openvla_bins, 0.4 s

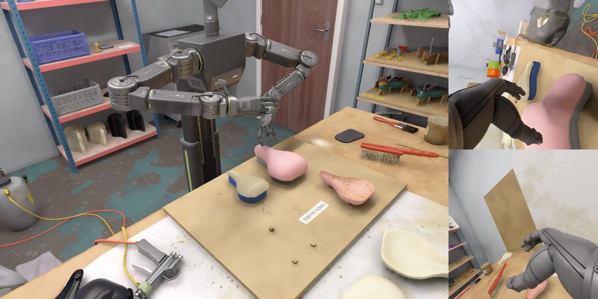R 148 -160 1037, 73 -7 68, 68 9 -73, 58, tips 13 4 104, 20 74 105, 5 74 105, -9 34 55, -18 33 50. L 202 -41 1361, 37 93 6, 78 -34 52, 71, tips 13 3 105, 20 -81 106, 5 -81 106, -8 -34 55, -18 -32 49. Base. Camera 831, -6 -86 -51

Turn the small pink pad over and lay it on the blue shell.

128 128 128 128 128 128 184 128 128 128 128 128 128 128 128 128 128 128 128 128 128 128 127 123 125 128 128 128 226 128 128 128 128 128 128 128 128 128 128 128 128 128 128 128 128 128 128
